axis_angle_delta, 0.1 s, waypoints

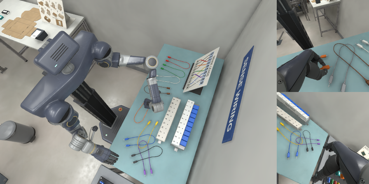R 321 -282 234, 0 0 -100, 100 0 0, 96, tips 15 -12 123, 21 106 124, 4 106 125, -13 107 122, -28 104 102. L 395 200 55, 11 42 -90, 99 7 16, 2, tips 16 -35 124, 17 -58 126, 7 -45 63, -10 -42 56, -22 -41 51. Base. Camera 623 -216 1222, -28 35 -89, 89 43 -12

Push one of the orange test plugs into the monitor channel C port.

right position: 0.0 0.0 0.0; rotation: -0.53 -0.84 -0.11 0.1
left position: 0.3 0.3 0.3; rotation: -0.73 -0.37 0.58 5.0; gripper: 0.0; thumb: 0.1 -1.0 -0.3; index: 0.1 1.0 -0.3; middle: 0.0 0.1 0.1; ring: -0.1 -0.1 0.0; little: 0.1 0.1 0.0
base: 0.0 0.0 0.0
